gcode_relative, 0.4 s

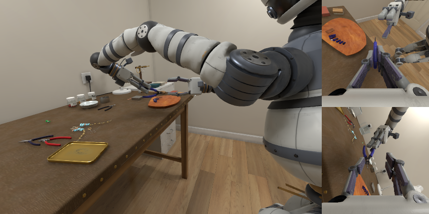R 456 217 133, 27 96 7, 30 -15 94, 55. L 476 342 136, 2 -80 -60, -97 -16 18, 9. Camera -208 487 260, 91 -29 -30, -32 -95 -6

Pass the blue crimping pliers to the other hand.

T1 G91 G1 X0.0 Y0.1 Z0.0
T2 G91 G1 X2.2 Y12.6 Z19.1 A-2.5 B3.0 C3.3 S0.0
